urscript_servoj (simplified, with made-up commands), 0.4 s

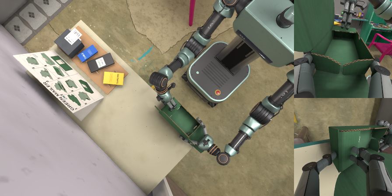R joints 37 -4 81 28 -107 -79, 609 -89 923, 12 51 -85, -8 86 50, 34, tips 0 -25 145, 12 28 147, -12 23 146. L joints 39 8 47 80 -94 -2, 607 95 894, 1 -96 -27, -100 -3 5, 123, tips 0 69 147, 12 -71 147, -12 -71 147. Torso joints 690. Base. Camera 793 -78 2337, -9 -9 -99, -72 70 0
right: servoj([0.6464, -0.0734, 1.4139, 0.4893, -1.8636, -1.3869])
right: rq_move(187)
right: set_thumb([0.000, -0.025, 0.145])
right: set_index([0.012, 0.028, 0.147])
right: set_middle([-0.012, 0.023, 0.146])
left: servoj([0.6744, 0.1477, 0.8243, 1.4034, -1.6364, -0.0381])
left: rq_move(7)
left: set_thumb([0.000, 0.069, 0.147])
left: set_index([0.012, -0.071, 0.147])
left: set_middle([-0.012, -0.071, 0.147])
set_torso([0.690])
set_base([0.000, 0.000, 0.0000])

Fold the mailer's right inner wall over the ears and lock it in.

right: servoj([0.6441, -0.0748, 1.4071, 0.4844, -1.8591, -1.3924])
right: rq_move(218)
right: set_thumb([0.000, -0.025, 0.146])
right: set_index([0.012, 0.014, 0.144])
right: set_middle([-0.012, 0.023, 0.147])
left: servoj([0.6857, 0.1710, 0.8016, 1.4172, -1.6524, -0.0518])
left: rq_move(37)
left: set_thumb([0.000, 0.058, 0.151])
left: set_index([0.012, -0.061, 0.151])
left: set_middle([-0.012, -0.060, 0.150])
set_base([0.000, 0.000, -0.0001])
